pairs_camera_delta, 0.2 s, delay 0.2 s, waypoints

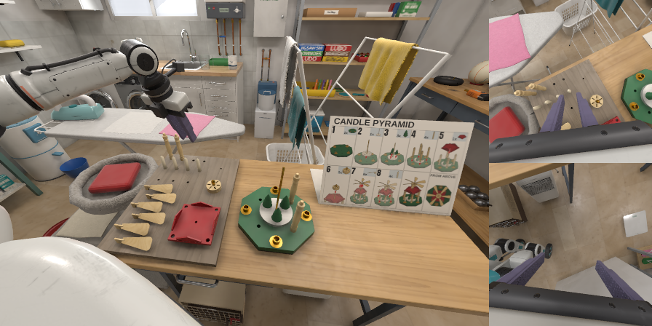R 470 416 87, 0 78 63, 86 33 -40, 128. L -193 -92 609, 15 54 83, 90 27 -34, 31. Base. Head 31 39. Camera 511, 0 -78 -63

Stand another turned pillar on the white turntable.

R: rotation rx=-0.2 ry=+0.5 rz=+0.3 | L: position x=-77 y=-30 z=+68 rotation rx=+0.2 ry=+1.9 rz=+2.0 | base forward=+0 left=+0 turn_left=+0.0 | head pan=-0.1 tilt=+0.0
